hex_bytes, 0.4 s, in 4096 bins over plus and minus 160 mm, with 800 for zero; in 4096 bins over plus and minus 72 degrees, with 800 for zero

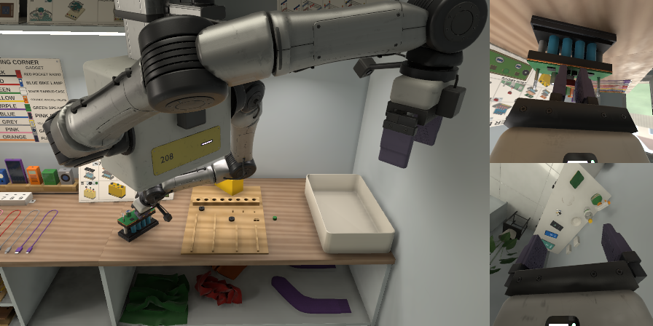R 246 221 482, 0 100 0, 69 0 72, 94. L -389 843 1159, -43 84 32, -60 0 -80, 18. Base. Camera 944, 1 47 88, 100 -2 0

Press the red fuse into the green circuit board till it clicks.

8008008008008008000007E97FF7CB800800800FFF800800800
